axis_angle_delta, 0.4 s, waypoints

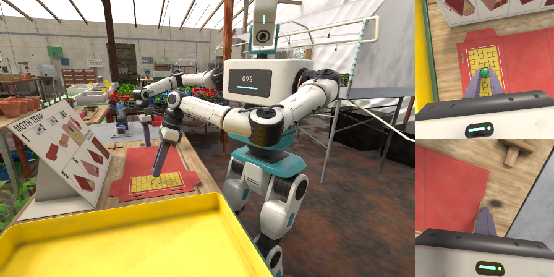R 358 -461 13, -6 -1 -100, -26 -97 2, 0. L 501 -95 51, 32 -14 -94, -41 -91 0, 23. Base. Camera 807 537 403, -62 -72 -32, -76 65 1

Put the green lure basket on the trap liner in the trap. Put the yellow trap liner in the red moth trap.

right position: 0.0 0.0 -0.1
left position: 0.0 -0.1 -2.2; rotation: -0.11 0.99 0.04 0.3; gripper: 4.0
base: 0.0 0.0 0.0
